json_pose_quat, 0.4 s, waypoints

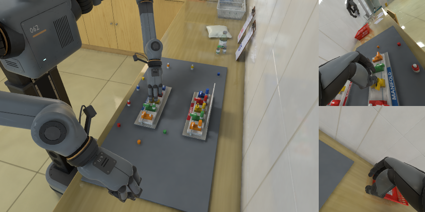R 606 -354 252, 1 1 -100, 100 3 1, 28, tips 17 24 123, 25 68 125, 6 69 124, -13 40 67. L 446 151 79, 5 -10 -99, -48 87 -11, 12, tips 18 -35 122, 25 -63 124, 6 -63 124, -13 -40 67. Base. Camera 786 -546 755, -29 66 -69, 92 40 0
{"right": {"position": [0.606, -0.354, 0.252], "rotation": [0.002, 0.696, 0.718, 0.007], "gripper": 0.028, "thumb": [0.017, 0.024, 0.123], "index": [0.025, 0.068, 0.125], "middle": [0.006, 0.069, 0.124], "ring": [-0.013, 0.040, 0.067]}, "left": {"position": [0.446, 0.151, 0.079], "rotation": [0.011, -0.248, 0.967, -0.053], "gripper": 0.012, "thumb": [0.018, -0.035, 0.122], "index": [0.025, -0.063, 0.124], "middle": [0.006, -0.063, 0.124], "ring": [-0.013, -0.040, 0.067]}, "base": [0.000, 0.000, 0.000]}

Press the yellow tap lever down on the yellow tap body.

{"right": {"position": [0.611, -0.352, 0.251], "rotation": [0.000, 0.696, 0.718, 0.005], "ring": [-0.013, 0.040, 0.066]}, "left": {"position": [0.449, 0.170, 0.092], "rotation": [0.010, -0.292, 0.955, -0.051], "gripper": 0.045, "thumb": [0.013, -0.007, 0.124], "index": [0.026, -0.069, 0.124], "middle": [0.006, -0.069, 0.124]}, "base": [0.000, 0.000, -0.002]}
